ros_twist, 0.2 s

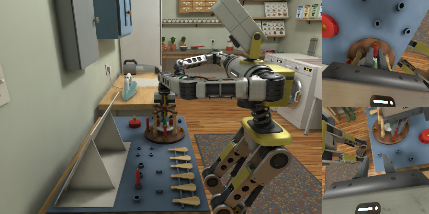R 330 -267 163, 0 71 -71, 100 0 0, 39. L 432 -136 88, 1 0 -100, -100 0 -1, 13. Base. Camera 461 1005 562, -1 -94 -35, -100 1 0

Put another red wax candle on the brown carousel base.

right_twist: {linear: {x: 0.000, y: 0.000, z: 0.000}, angular: {x: 0.00, y: 0.00, z: 0.00}}
right_gripper: {position: 0.039}
left_twist: {linear: {x: 0.004, y: 0.001, z: -0.004}, angular: {x: 0.00, y: 0.00, z: 0.00}}
left_gripper: {position: 0.026}
cmd_vel: {linear: {x: 0.000, y: 0.000}, angular: {z: 0.00}}
